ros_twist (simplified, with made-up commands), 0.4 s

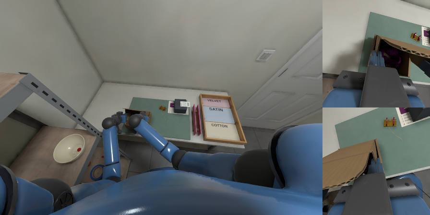R 526 65 170, 55 -17 -82, -34 -94 -3, 2. L 567 217 167, 67 -18 -72, -23 -97 3, 2. Base. Head -7 55. Camera 101 -9 896, 57 -7 -82, -12 -99 0

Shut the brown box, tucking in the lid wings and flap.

right_twist: {linear: {x: -0.038, y: 0.010, z: -0.067}, angular: {x: -0.20, y: -0.52, z: 0.07}}
right_gripper: {position: 0.004}
left_twist: {linear: {x: -0.035, y: 0.014, z: -0.067}, angular: {x: -0.19, y: -0.77, z: -0.07}}
left_gripper: {position: 0.004}
cmd_vel: {linear: {x: 0.000, y: 0.000}, angular: {z: 0.000}}
head: {pan: 0.00, tilt: 0.00}
